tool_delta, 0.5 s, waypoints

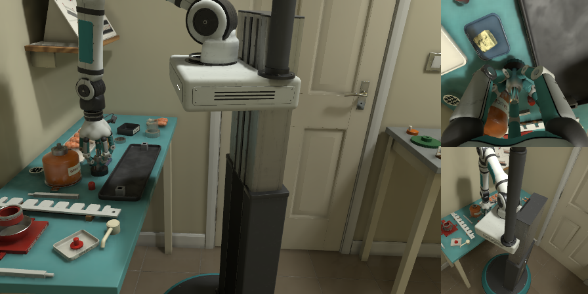R -396 539 1093, 0 100 0, 24 0 -97, 24, tips 0 -20 146, 19 -6 147, 12 16 147, -12 16 146, -19 -6 146. Base. Camera 591, 2 40 92, 100 -5 0

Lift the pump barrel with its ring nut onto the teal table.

R500500501500500500503t500499500i501500500m500501500r499501500l499500500 B500500500
